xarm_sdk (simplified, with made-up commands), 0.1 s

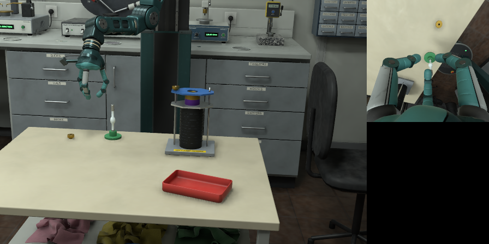R 457 -302 176, 0 -1 -100, -96 28 0, 37, tips 0 -26 152, 23 13 152, -23 13 152. Base. Camera 2146 -159 602, -95 11 -30, 10 99 3
arm.set_servo_cartesian([456.7, -302.4, 176.0, -179.9, -0.3, -106.0])
arm.set_gripper_position(210)
arm.move_thumb(0.0, -26.3, 151.9)
arm.move_index(23.3, 13.4, 152.2)
arm.move_middle(-23.0, 13.3, 152.2)
base.move(0.0, 0.0, 0.0)

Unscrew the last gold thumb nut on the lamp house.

arm.set_servo_cartesian([473.4, -250.2, 192.7, -180.1, 0.3, -101.8])
arm.set_gripper_position(209)
arm.move_thumb(0.0, -26.8, 151.8)
arm.move_index(23.6, 14.0, 152.2)
arm.move_middle(-22.7, 13.2, 152.3)
